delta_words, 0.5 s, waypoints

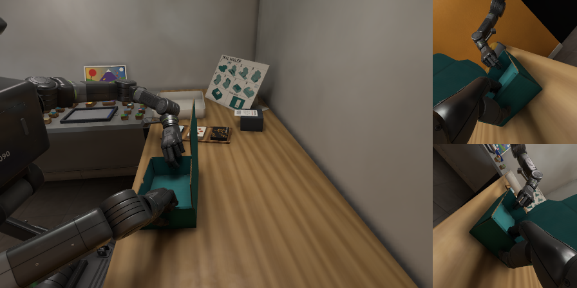R -142 498 442, 26 95 19, -8 -18 98, 11, tips 15 38 123, 23 64 125, 6 64 124, -10 42 57, -22 41 53. L -151 494 692, 29 92 -27, 3 27 96, 9, tips 15 -39 123, 23 -63 123, 6 -63 123, -10 -44 57, -22 -41 52. Base. Camera 539, 0 51 86, 100 1 0

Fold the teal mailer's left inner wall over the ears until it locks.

R left 2 down 8 away 1 tipnear 1 tipleft 1 close 2t501502499i500500500m500501500r499500501l500500500 L left 2 down 24 near 3 tipaway 6 ccw 1 tipleft 2 close 9t503479491i500505498m500507497r500501499l500499500 B500500500
